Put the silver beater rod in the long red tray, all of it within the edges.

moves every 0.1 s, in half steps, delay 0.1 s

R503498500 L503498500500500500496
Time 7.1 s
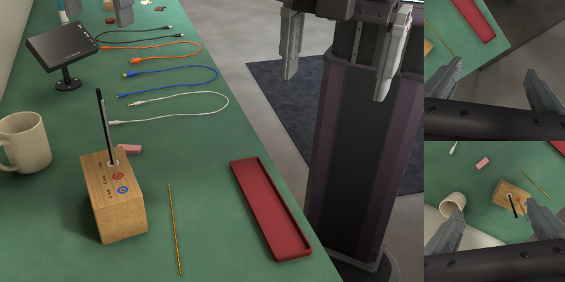C536 R456557406500600500585500448094e498453437 L532560355500600500585500447094e573454384

L496504505498504504500
L484510512493510511494
L472518516488516517500
L463524521484520522496
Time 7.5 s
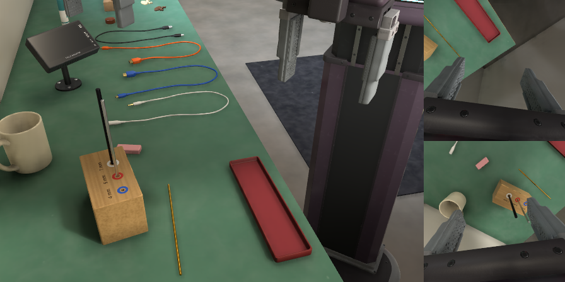C536 R456557406500600500585500448094e498453437 L529562356495600496582502443085e572454385

L458526525484522525500
L457526526482522526495
L457528526481522528500
L456528524481522528496
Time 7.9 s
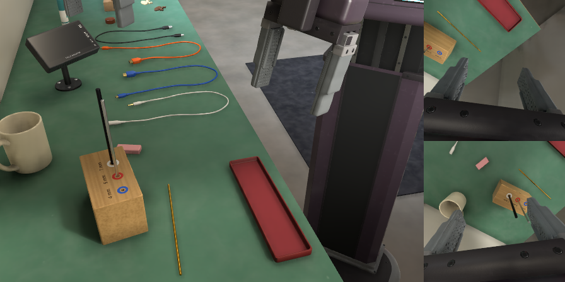C536 R456557406500600500585500448094e498453437 L519568361476596486570507429076e570456388

L452528527484522528500
L452528530482522529495
L455530530480520530500
L454530528482520529496
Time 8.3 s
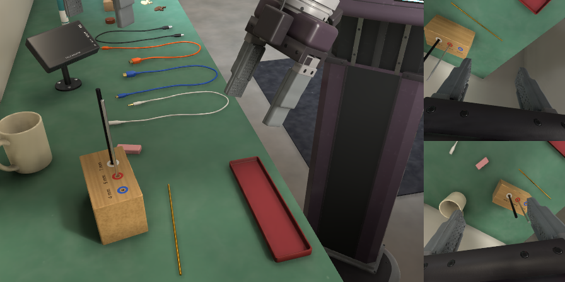C536 R456557406500600500585500448094e498454437 L508575367454586480556510418067e565462391

L452528530482520529500
L452528527480520530495
L452530527482520532500
L451530528482518532496
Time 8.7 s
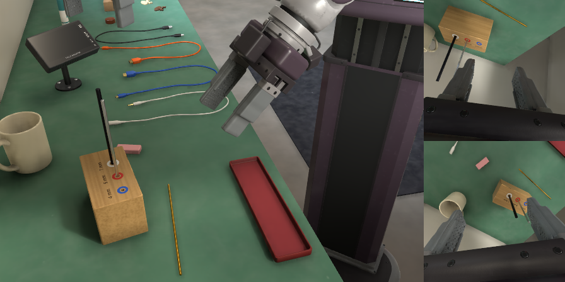C536 R456557406500600500585500448094e498454437 L497582373434571477541508409058e557473393

L455528527483516531500
L460526526484516528495
L463522524485514527500
Re499498498 L468520520487512523496e512574516
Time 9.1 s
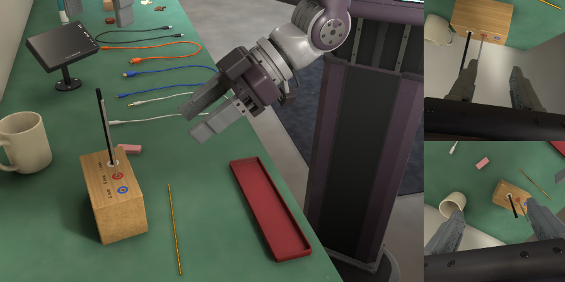C536 R456558406500600500585500448094e498453437 L486589379417551479527503404049e548492395

L472516516489510519500
L481512515492506516500
L489508509496504511500
hold
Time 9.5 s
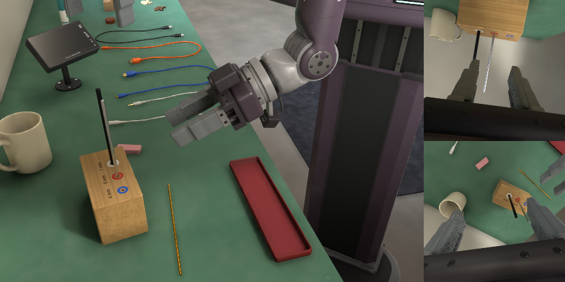C536 R456557406500600500585500448094e498453437 L481593382410540480522500402045e549503397

L501498502498500501500
hold
hold
hold
hold
